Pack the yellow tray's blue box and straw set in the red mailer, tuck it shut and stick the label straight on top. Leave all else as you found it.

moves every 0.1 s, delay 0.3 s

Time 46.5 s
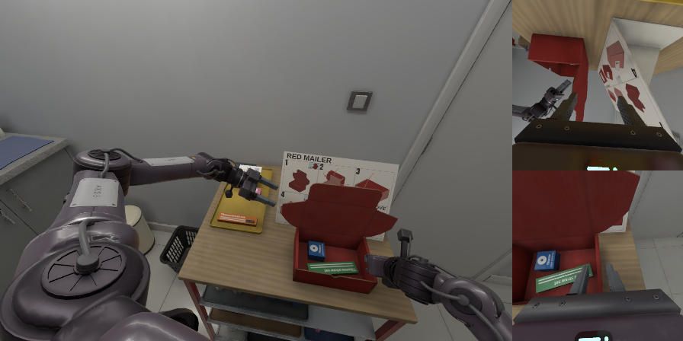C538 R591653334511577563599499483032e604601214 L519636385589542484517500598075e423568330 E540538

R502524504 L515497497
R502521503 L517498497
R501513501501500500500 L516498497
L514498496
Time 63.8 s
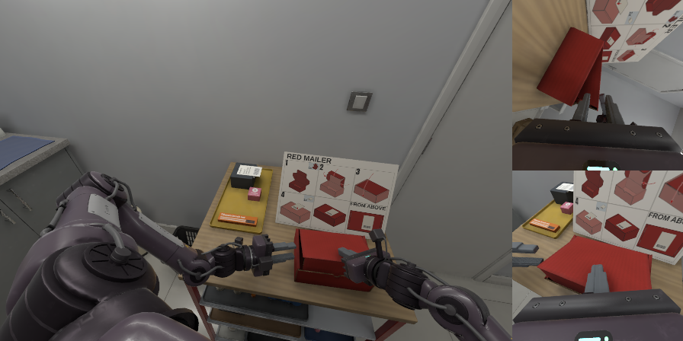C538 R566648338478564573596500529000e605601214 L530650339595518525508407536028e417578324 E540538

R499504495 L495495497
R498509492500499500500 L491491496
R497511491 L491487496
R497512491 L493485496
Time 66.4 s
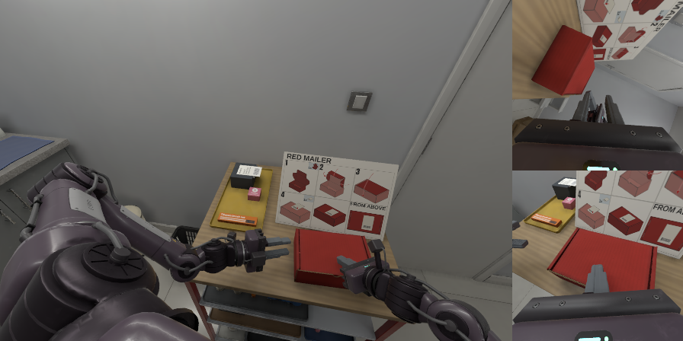C538 R564651333477565573595500530000e605602210 L525642338595518525508407536028e412571322 E540538

L490503547503485504500
L488504551503483505500
L487504552503482505500
L487504552503482505500
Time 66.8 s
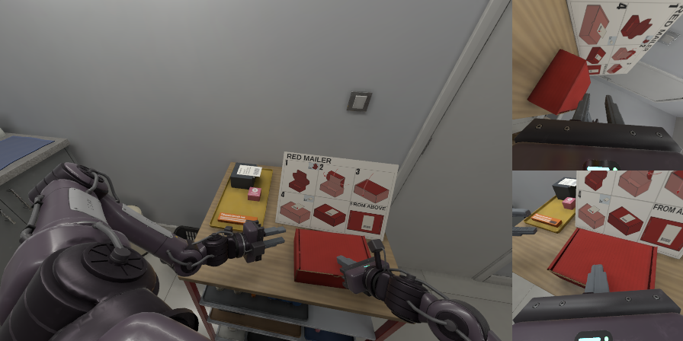C538 R564651333477565573595500530000e605602210 L522643354588521542506406534031e412571322 E540538

L487504552503483505500
L487503552503483505500e512506508
L487503551502482505500e514506509
L486503551502482506500
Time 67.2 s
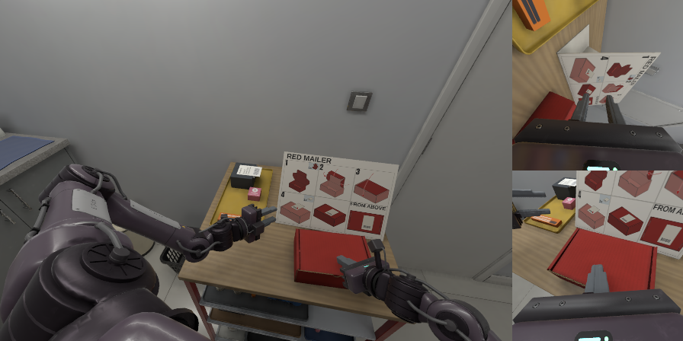C538 R564651333477565573595500530000e605602210 L516645378572525565505405532031e415573324 E540538

L485504550503482506500
L486503550503482505500
L486502550503483505500
L486502548503483505500
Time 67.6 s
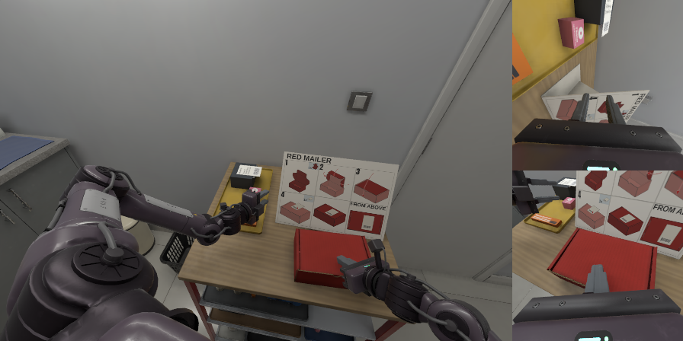C538 R564651333477565573595500530000e605602210 L510647402550527582504404529031e421577327 E540538

L487503544502484505500
L490502534501487504500
L493500522501491502500e519507506
L496499511501495501500
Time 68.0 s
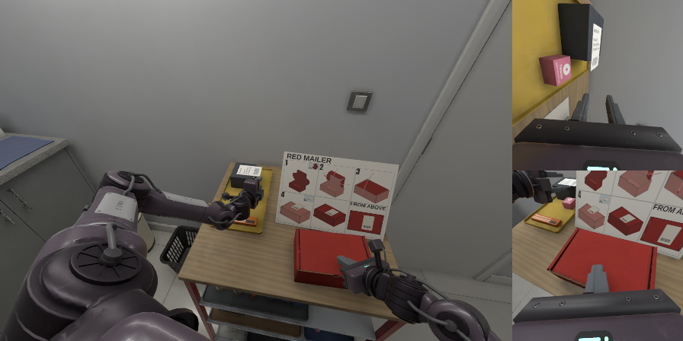C538 R564651333478565573595500530000e605602210 L504649423526526593504404526031e430583330 E540538

L498499504
hold
hold
hold
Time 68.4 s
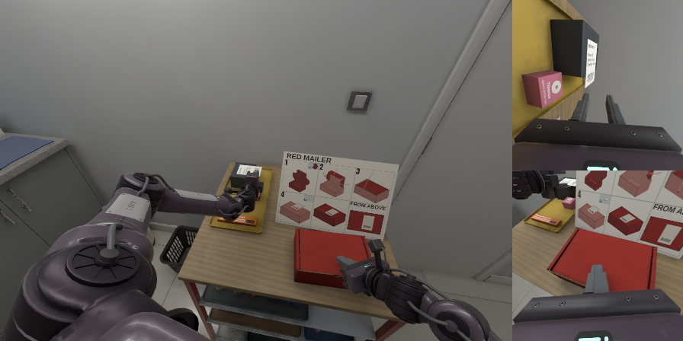C538 R564651333477565573595500530000e605602210 L501649430517526595504403526031e435584331 E540538

L501506506
L501515513500500501500
L502520517
L503520519
L503515518
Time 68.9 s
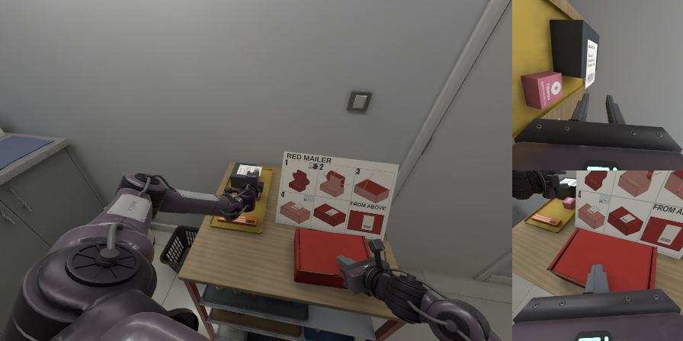C538 R564651333478564573595500530000e605602210 L502652433517526595504403526031e439587332 E540538

L502509517
L502504515
L503502513
L502500507
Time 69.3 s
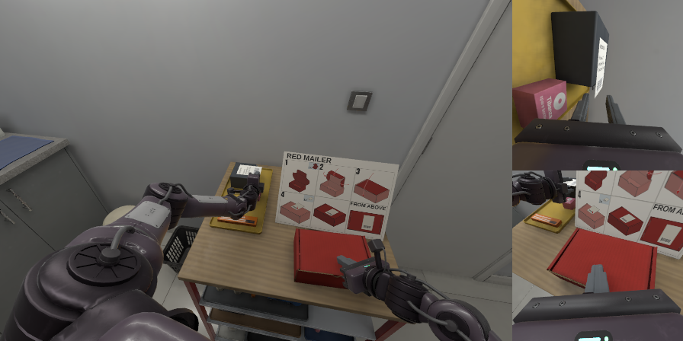C538 R564651333477565573595500530000e605602209 L502660442517526595505403526031e450593331 E540538

hold
hold
L499498498501500500469
hold
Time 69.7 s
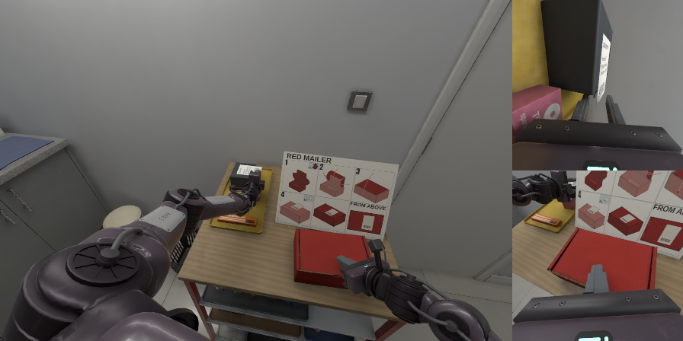C538 R564651333477565573595500530000e605602209 L503662447517526595505404526031e456596331 E540538

hold
hold
hold
hold
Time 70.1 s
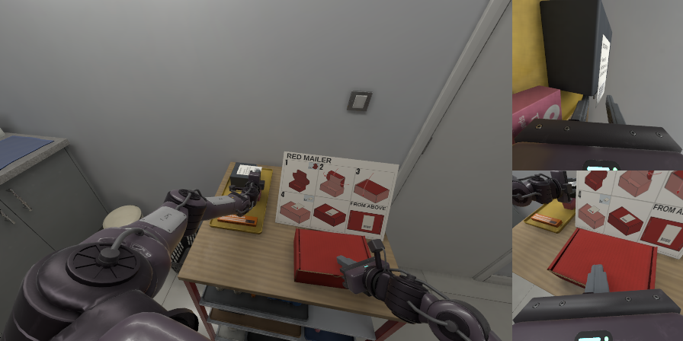C538 R564651333477565573595500530000e605602210 L503662447517526595505403525031e457596331 E540538

hold
hold
L499501497
L498494498
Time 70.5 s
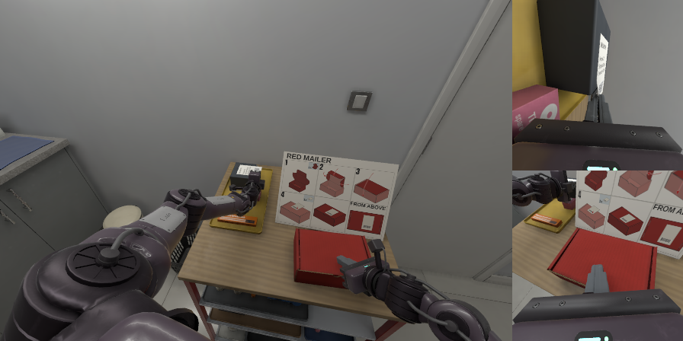C538 R564651333477564573595500530000e605602210 L503661448517525595504403524000e457596331 E540538

L496486498
L494479498
L492477499
L493476499
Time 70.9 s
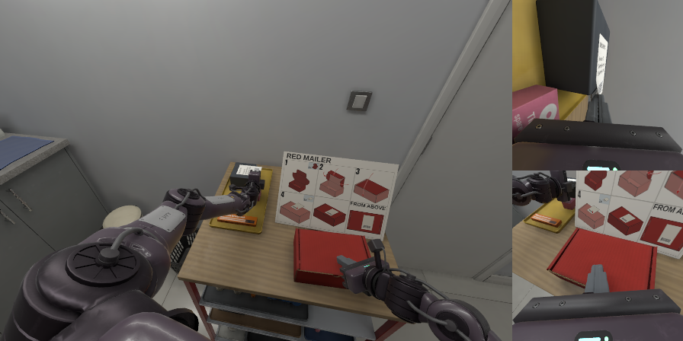C538 R564651333477565573595500530000e605602209 L503660447517526595505403525000e453594331 E540538

L494474499
L495475500e488485504
L495479500
L497486499
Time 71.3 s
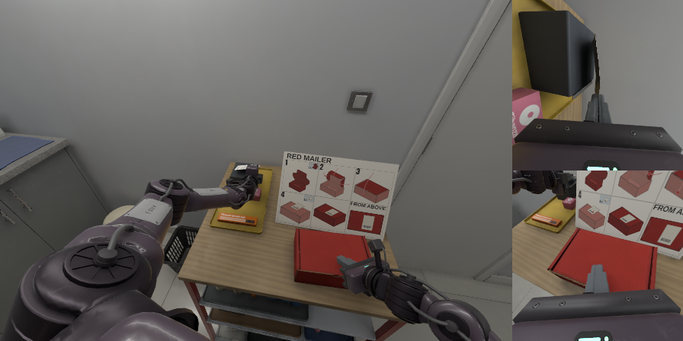C538 R564651333478564573595500530000e605602210 L500650447517526595505403525000e444587333 E540538

L498493498
hold
hold
hold
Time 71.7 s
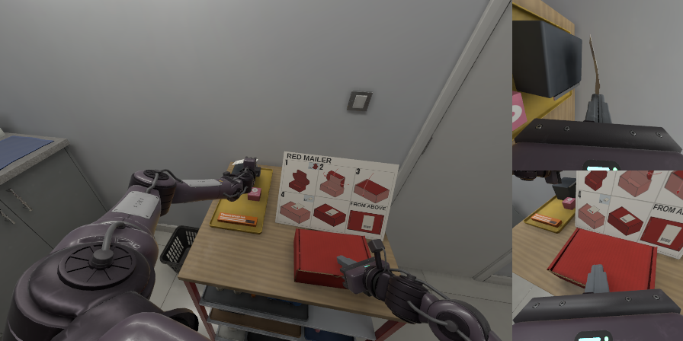C538 R564651333477565573595500530000e605602210 L499643448517526595505403525000e441583334 E540538

R504497502498500500500 L503496486500502500500
R509495505496501500500 L505494472500504500500
R512493508495502499500 L505492460500506500500
R514493509495502498500 L507491451500508500500
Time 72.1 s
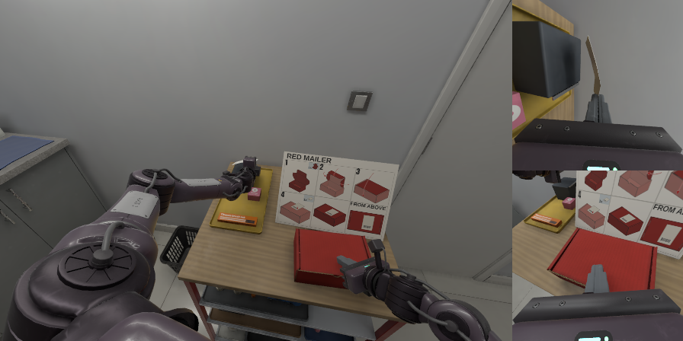C538 R564651333477565573595500530000e605601210 L499643447517526595505403525000e439583333 E540538

R517491511494502498500 L509489447500509500500
R519490512493503498500 L510490446500509500500
R519490513493503498500 L511491446501510500500
R518491512493503498500 L511491446501510500500
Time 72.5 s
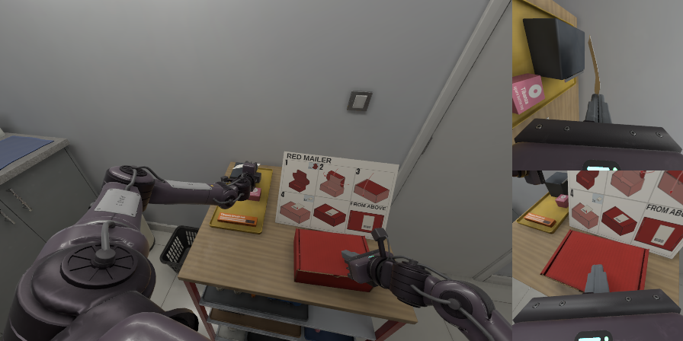C538 R570648337480571568596500527000e606597218 L502639429527526593507403525000e426577330 E540538

R515491510493502499500 L511491445500510500500
R513492508494502499500 L512491446500511500500
R511494506496502499500 L514492445501513500500
R509495504497501499500 L517493445501514500500
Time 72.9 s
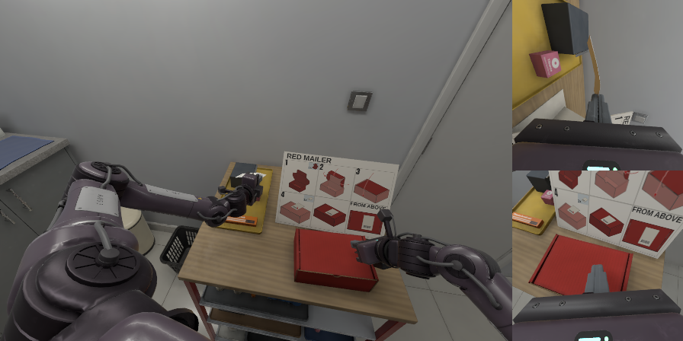C538 R578644343485578561597500523000e604591228 L506636405540526588511404524000e417572325 E540538

R505497502 L520495446500516500500
L524497447500518500500
L529500448500521500500
L532503450500524499500e503499503
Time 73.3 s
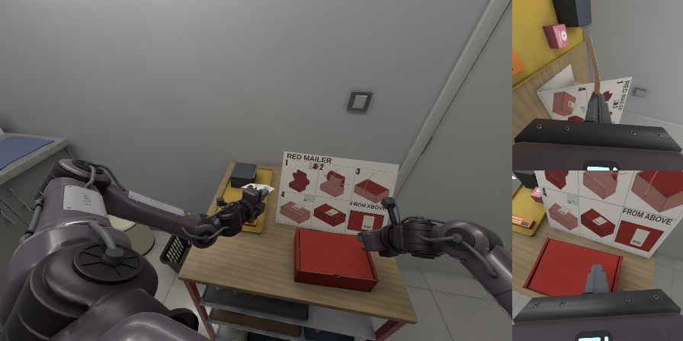C538 R582642347487582556598501521000e603588234 L513633382556526579516404521000e412569322 E540538

L536506452500527499500
L540507455501528500500
L541510459500529501500
L540510463500530500500
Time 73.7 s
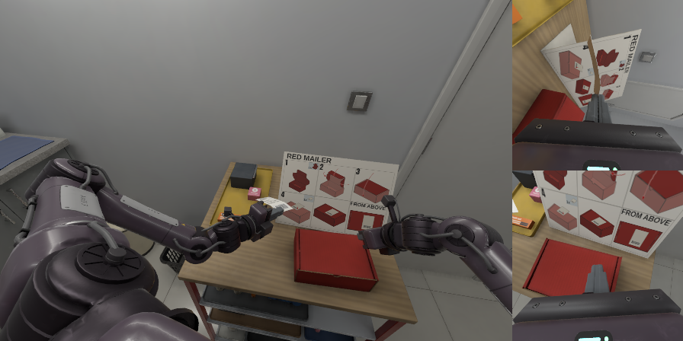C538 R582642347487582556598501521000e603588234 L526634360579526556521403515000e412569323 E540538

L539511466500530500500
L536511468500528500500
L528508476500522501500
L519505484500515501500
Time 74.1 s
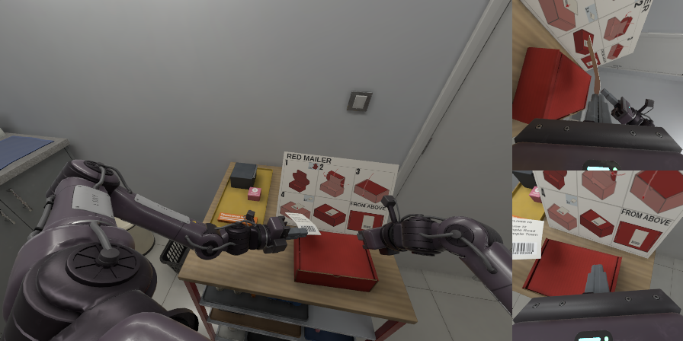C538 R582642347487582556598501521000e603588234 L543638343595526517525403504000e420573327 E540538

R500498498 L510502491500508500500
L504501495500503500500
L501500497500501500500
L500499498
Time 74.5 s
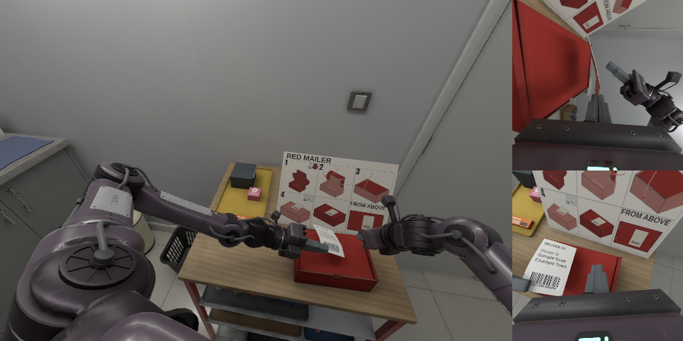C538 R582643347487582556598501521000e603588233 L554642334596526489526403497000e427577331 E540538

hold
hold
hold
hold
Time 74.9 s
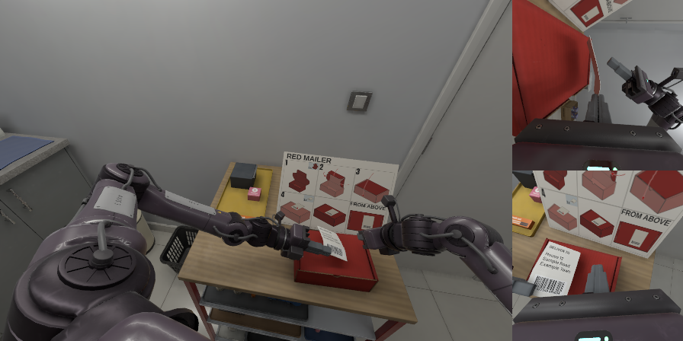C538 R582642347487582556598501521000e603588234 L555642333596526487526403496000e428577331 E540538

R492502503 L499509498
R484505509 L499519498e511508503
R477508513500501499500 L499524498
R475509515 L500522499
R476511514 L499521498
R479514510 L500517498
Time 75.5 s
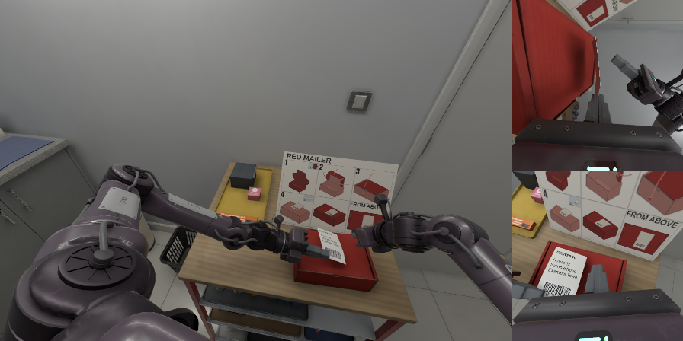C538 R576644351488582556598500521000e599588238 L554649333596526487526403496000e431580332 E540538

R483517505 L501510498500501500500
R488519501
R493518499
R497515499
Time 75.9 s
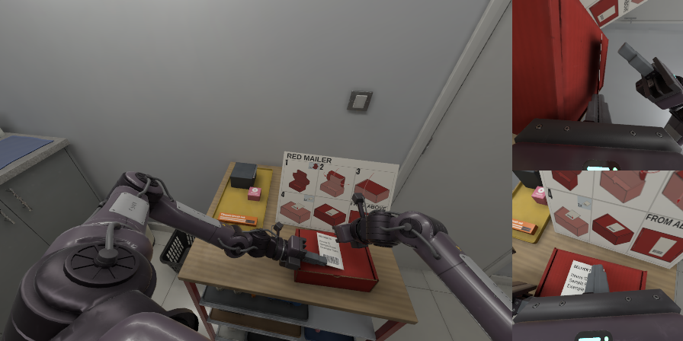C538 R567651356488582556598500520000e593590243 L555656333596526486526403496000e434584331 E540538

R499512499
R500509498
R500505498 L500497498
L500495497500500500512
